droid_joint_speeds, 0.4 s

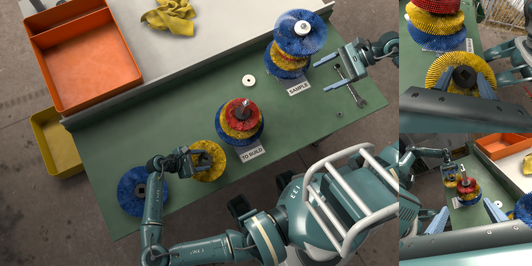R joints 140 70 -111 104 -31 70 -44, 404 -202 348, 16 80 -57, 98 -19 1, 80. L joints 98 78 -108 105 -35 71 -87, 374 243 97, -15 -80 -58, -98 17 2, 55. Torso joints 247. Base. Camera 152 371 1279, 26 -13 -96, -44 -90 0

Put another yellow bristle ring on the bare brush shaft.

[0.00, 0.00, 0.00, 0.00, 0.00, 0.00, 0.00, 0.27, 0.48, -0.16, 0.05, 0.01, 0.05, -0.16, 0.71, 0.59, -0.001, 0.000, 0.000, 0.000]
